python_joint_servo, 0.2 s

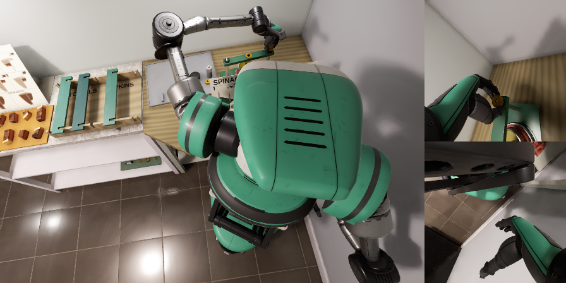R joints -39 37 -22 140 5 -112 3, 36 -254 785, -67 -58 -46, 40 23 -89, 96, tips 15 -12 123, 21 106 124, 4 106 125, -13 107 122, -28 104 102. L joints 122 48 -123 100 82 -44 40, 571 169 1033, 1 1 -100, -95 31 -1, 21, tips 15 -29 124, 23 -66 125, 7 -64 124, -10 -43 57, -22 -41 51. Torso joints 294. Base. Camera -212 14 1778, 33 24 -91, 43 -90 -8
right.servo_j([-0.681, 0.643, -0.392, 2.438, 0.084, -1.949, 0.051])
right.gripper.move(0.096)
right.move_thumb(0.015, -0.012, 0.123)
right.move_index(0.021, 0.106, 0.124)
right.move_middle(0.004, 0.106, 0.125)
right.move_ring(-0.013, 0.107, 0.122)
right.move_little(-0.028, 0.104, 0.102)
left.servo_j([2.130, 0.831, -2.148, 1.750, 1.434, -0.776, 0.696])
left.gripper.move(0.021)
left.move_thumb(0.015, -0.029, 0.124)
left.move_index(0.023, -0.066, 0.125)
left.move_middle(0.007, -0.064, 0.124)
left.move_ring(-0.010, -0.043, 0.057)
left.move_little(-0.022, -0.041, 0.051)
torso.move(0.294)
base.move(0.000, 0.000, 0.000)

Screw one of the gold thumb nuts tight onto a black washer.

right.servo_j([-0.681, 0.644, -0.391, 2.438, 0.085, -1.949, 0.050])
left.servo_j([2.033, 0.873, -2.046, 1.659, 1.724, -0.736, 0.119])
left.gripper.move(0.006)
left.move_thumb(0.018, -0.058, 0.113)
left.move_index(0.022, -0.051, 0.120)
left.move_middle(0.006, -0.053, 0.120)
left.move_ring(-0.010, -0.042, 0.056)
